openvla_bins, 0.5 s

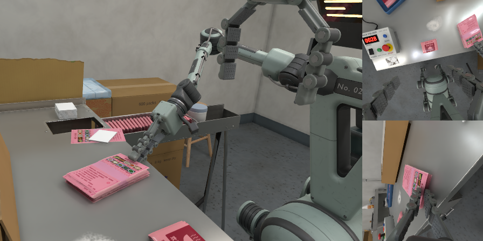R -111 91 735, -55 71 -44, 27 65 71, 9. L 102 -40 375, -9 94 34, -56 -33 76, 116. Camera 1121, 9 -94 -34

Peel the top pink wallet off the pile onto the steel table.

129 125 129 105 122 144 1 128 128 128 128 128 128 255
